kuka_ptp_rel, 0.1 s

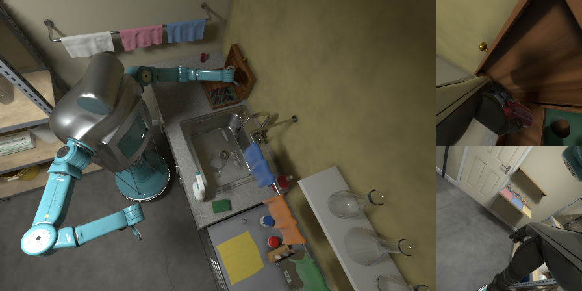R joints 118 70 -121 121 -78 115 14, 291 -402 192, 0 0 -100, -82 -58 0, 96, tips 15 -12 123, 21 106 124, 4 106 125. L joints 31 52 0 75 -4 -101 66, 394 698 141, -15 20 -97, 6 -98 -21, 34, tips 16 -20 124, 21 -70 126, 4 -69 125. Torso joints 407. Base. Camera 574 -333 1278, -3 42 -91, 91 39 15

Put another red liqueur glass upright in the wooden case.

L: PTP_REL {A1 2.89, A2 -2.10, A3 -2.14, A4 -1.52, A5 -1.47, A6 -0.08, A7 0.23}
L: GRIP(19.5)
